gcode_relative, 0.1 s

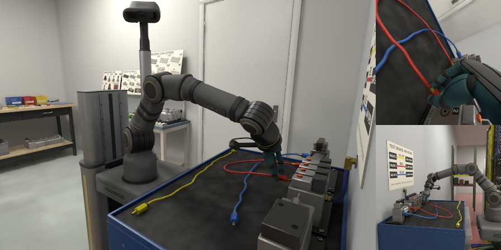R 558 75 58, 25 6 -97, -5 100 5, 10, tips 10 26 105, 18 47 105, 3 50 105. Base. Camera 697 -537 324, -58 79 -20, 80 60 0

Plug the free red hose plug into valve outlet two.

G91 G1 X2.6 Y0.5 Z-0.5 A0.0 B0.0 C-0.5 S0.0
M100 (base) -0.3 0.0 0.0
